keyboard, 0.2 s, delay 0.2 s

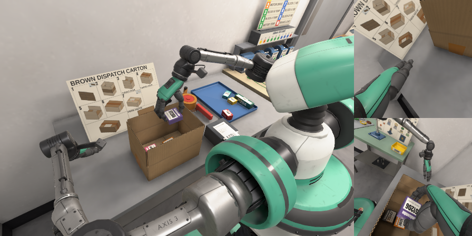R 13 444 522, 19 98 -7, -88 14 -46, 53, tips 15 12 124, 24 80 126, 7 80 125, -10 42 56, -22 42 51. L -291 609 372, 3 97 -23, 20 -23 -95, 30, tips 55 -104 74, 27 -144 97, 5 -153 102, -17 -145 97, -39 -123 85. Base. Camera 692, 5 66 75, 100 -7 0

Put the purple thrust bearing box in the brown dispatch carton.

R> a4 f55 s6 q1 x15
